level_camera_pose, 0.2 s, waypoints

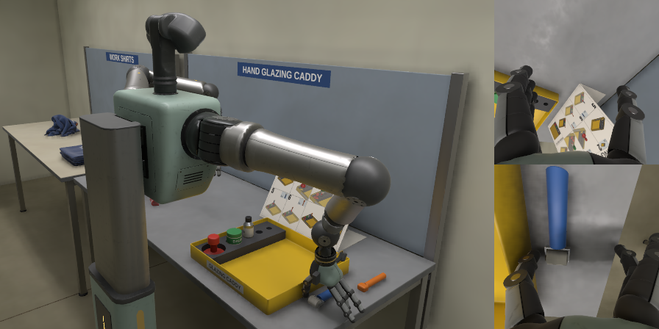R 236 749 1045, 8 99 9, 75 0 -67, 120, tips 0 -69 145, 23 103 129, 0 68 146, -23 100 131. L -105 532 1684, 13 98 11, 36 -15 92, 126, tips 0 76 145, 23 -74 147, 0 -74 147, -23 -74 147. Base. Camera 772, 0 30 95, 100 -1 0
R559687511508599509575500433120t500500500i500500500m500500500r500500500 L474633671513598511536485592126t500500500i500500500m500500500r500500500 B500500500

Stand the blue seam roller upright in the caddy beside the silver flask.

R559688511508599509575500433120r500503497 L474633671513598511535485592126
